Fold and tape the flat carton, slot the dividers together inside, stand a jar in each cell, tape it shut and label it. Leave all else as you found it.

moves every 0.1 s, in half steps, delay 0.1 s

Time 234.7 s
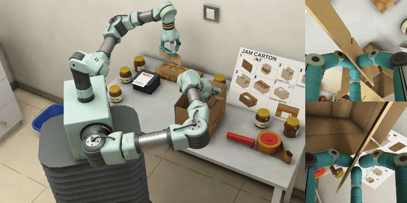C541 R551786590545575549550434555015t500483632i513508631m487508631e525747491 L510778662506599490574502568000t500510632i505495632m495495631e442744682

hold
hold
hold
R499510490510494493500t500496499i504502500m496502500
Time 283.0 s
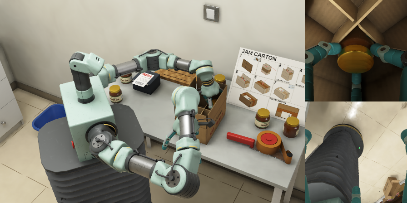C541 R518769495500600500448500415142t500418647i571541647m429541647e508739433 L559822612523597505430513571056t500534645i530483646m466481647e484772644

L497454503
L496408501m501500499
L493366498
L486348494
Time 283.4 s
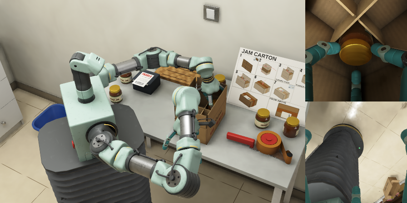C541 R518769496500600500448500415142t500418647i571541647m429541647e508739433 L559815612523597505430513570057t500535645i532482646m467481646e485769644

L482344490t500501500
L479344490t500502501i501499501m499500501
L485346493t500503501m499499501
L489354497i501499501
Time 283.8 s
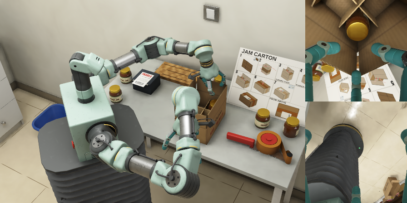C541 R518769495500600500448500415142t500418647i571541647m429541647e508739433 L557791611523597505430513570059t500536646i533482646m467481646e485753644

L493394498t500502501
L494436500
hold
hold
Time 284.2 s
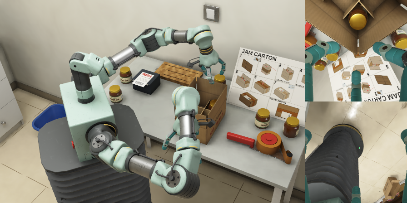C541 R518769495500600500448500415142t500418647i571541647m429541647e509739433 L556775610523597505430513571062t500539647i533481647m466481647e484740641

hold
hold
B501499499
B506495494
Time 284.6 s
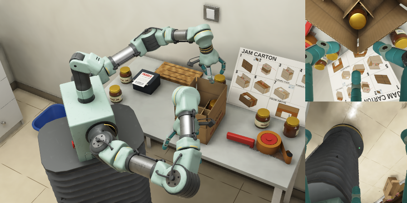C541 R518769496500600500448500415142t500418647i571541647m429541647e509739433 L556775610523597505430513570062t500539647i533481647m466481647e484740640

B515487484
B526477473
B535469463
B542462455
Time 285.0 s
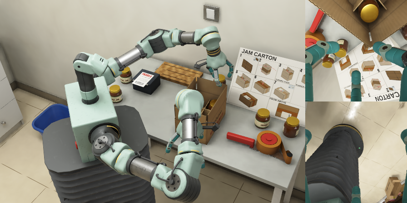C541 R523768488500600499443500418142t500418647i571541647m429541647e511739427 L567774600524597503434514574062t500539647i533481647m466481647e495740635

B546458450
B548456449
B546458450
B541462455
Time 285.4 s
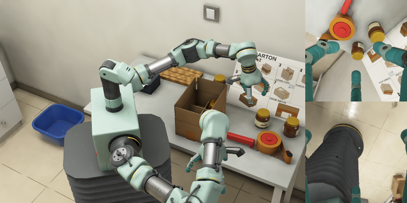C541 R539769461499600500432499426142t500418647i571541647m429541647e517739404 L599775566523597500445513583062t500539647i533481647m466481647e529740613

B534469462
B525477473
B514487484
L493496510
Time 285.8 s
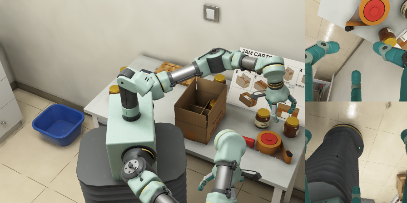C541 R547769441500600500425500433142t500418647i571541647m429541647e519739386 L617775540523597498454512588062t500539647i533481647m466480647e554739592

hold
hold
hold
hold
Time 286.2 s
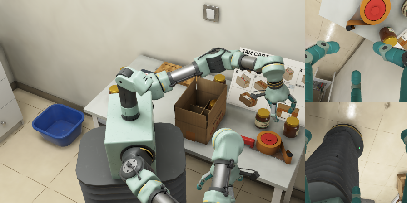C541 R545768442500600499425500434142t500418647i571541647m429541647e519739384 L615774541524597497454514588062t500539647i533481647m466480647e556740590

hold
hold
hold
hold
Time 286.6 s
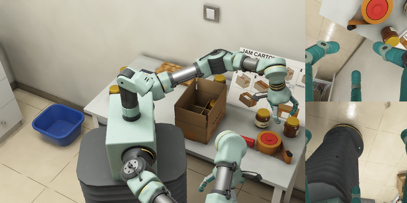C541 R546769441499600500425500434142t500418647i571541647m429541647e519739384 L617775539523597498454513588062t500539647i533481647m466480647e556740589

hold
hold
hold
hold
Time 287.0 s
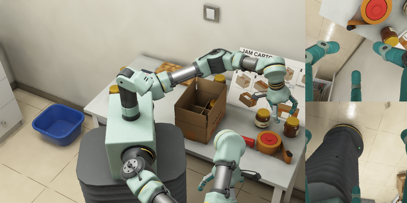C541 R546769441500600500425500434142t500418647i571541647m429541647e519739384 L616775540523597498454513588062t500539647i533481647m466480647e556740589

L479502542499500501500t500503500i503498500m497498500
L460504583500498503500t500509500i508495500m492495500
L445508622498498504500
L438510635497498506500
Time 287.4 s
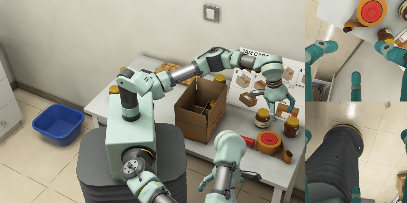C541 R546769441500600500425500434142t500418647i571541647m429541647e519739384 L614775546523597498454513588071t500544647i538478647m462478647e555740594

L436512636498498507500m498499500
L436512633498496507500
L436510633500496506500
L436510633498496507500
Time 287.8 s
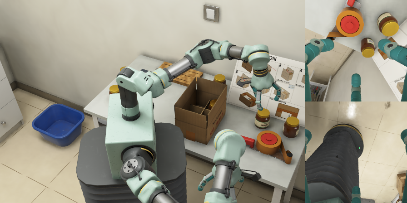C541 R546769441500600500425500434142t500418647i571541647m429541647e519739384 L604777567520598497452512587079t500548647i541476647m459476647e547743614

L436510636498498507500
L438510635498498507500
L438512635498498507500
L438512635500498506500
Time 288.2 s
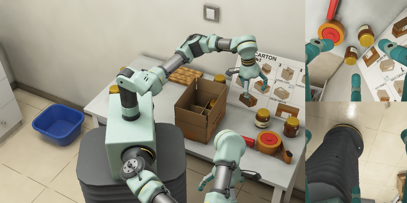C541 R546769441500600500425500434142t500418647i571541647m429541647e519739384 L595779587517599496450512586079t500548647i541476647m459476647e535745630

L438512635500496506500
L438512635500498506500
L442514633498498507500
L445518633498498507500
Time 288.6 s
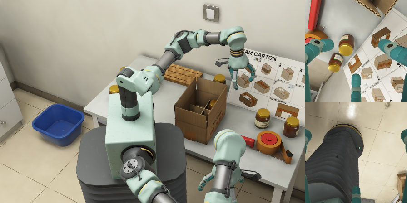C541 R546769441500600500425500434142t500418647i571541647m429541647e519739384 L586782608514599496449511585079t500548647i541476647m459476647e522747642

L452522635498496507500
L456526636500496506500
L460530638500496506500
L463532638500498506500
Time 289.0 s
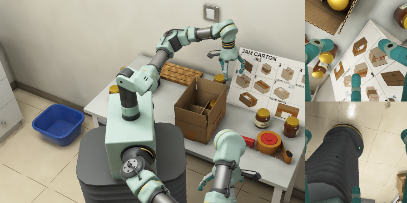C541 R546769441500600500425500434142t500418647i571541647m429541647e519739384 L578785629511599495447510584079t500548647i541476647m459476647e509750650

L466534638500498506500
L467536637500498506500
L473548625500498506500
L482562611500496506500
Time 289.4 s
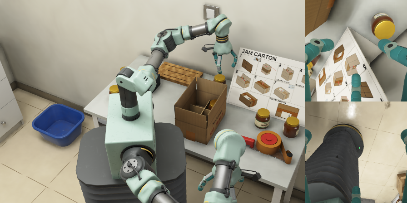C541 R546769441500600500425500434142t500418647i571541647m429541647e519739384 L573791651508600494446509584079t500548647i541476647m459476647e502752653

L497584589500496506500
L507598568
L510580543501498504500
hold
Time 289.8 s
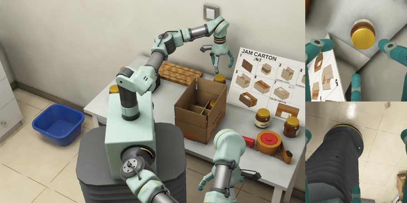C541 R546769441500600500425500434142t500418647i571541647m429541647e519739384 L573804665505600494444508583079t500548647i541476647m459476647e501756654

L501516507
hold
hold
hold
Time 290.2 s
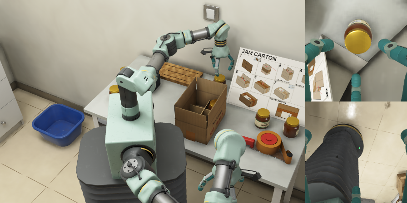C541 R546769441500600500425500434142t500418647i571541647m429541647e519739384 L573809667504600494444507583079t500548647i541476647m459476647e503758653

hold
hold
L499496496
L499494496
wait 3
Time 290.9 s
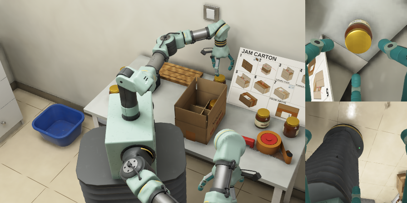C541 R546769441500600500425500434142t500418647i571541647m429541647e519739384 L573808666504600494444507583079t500548647i541476647m459476647e503758653

hold
L496534498t500496500i496503500m504503500
L493570501t500487498i484510497m516510497
L491592503t500494499i493504499m507504499
L493584501t500484497i482510495m518510495
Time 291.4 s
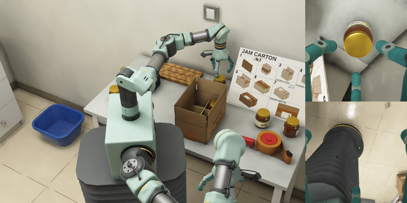C541 R546769441500600500425500434142t500418647i571541647m429541647e519739384 L573814667504600494444507583062t500540646i533481646m467481646e503759654

L497556500t500497501i498501501m502501501
Li498501502m502501502
L496518498500500500500t500497500i495502501m504502501
L499504501t500495499i493503499m508504499
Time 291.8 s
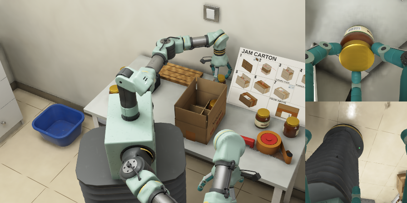C541 R546769441500600500425500434142t500418647i571541647m429541647e519739384 L573823667504600494444507583055t500536646i530483646m469483646e502763654

L497456500t500492498i491505497m511506497
L497408500i489505497m511506497
L499366496t500491498i488506496m512507496
L497344489t500490498i487506496m513507496
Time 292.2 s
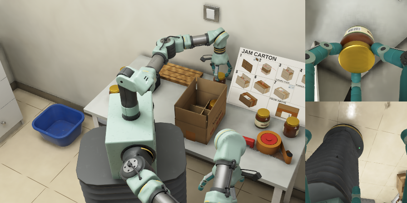C541 R546769442500600500425499434142t500418647i571541647m429541647e519739384 L573817667504600494444507583053t500535646i529484646m471483646e502762654

L496342470500506500500t500489497i486507495m514508495
L495350452500510500500t500489497i485507495m516509494
L496362429500516500500t500488496i484508494m517509493
L495374411500520500500t500487496i483509493m518510493
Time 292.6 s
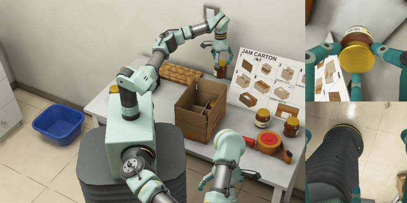C541 R546768441500600500425500434142t500418647i571541647m429541647e519739384 L573794663504600494447507584052t500535646i529484646m471483646e503753653

L495382397500524500500t500486496i482509493m519511493
L495390388500524500500i481510492m520511492
L494406378500522500500t500485495i480510492m521512491
L494424373500520500500t500484495i478511491m522512491e519452479
